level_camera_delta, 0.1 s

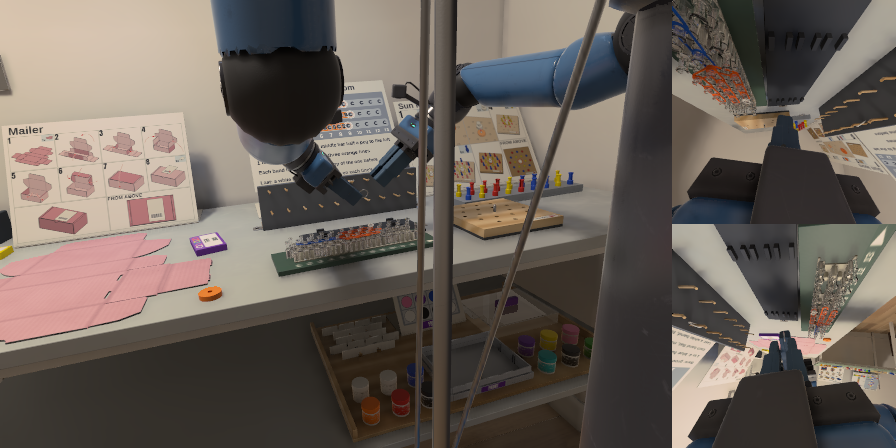R 76 125 722, -73 68 -1, 25 26 -93, 12. L 20 159 716, 64 68 36, -25 -26 93, 0. Base. Camera 250, -2 28 96, 100 8 0

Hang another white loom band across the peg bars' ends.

R495505499500499500500 L500500500500500500500 B500500500
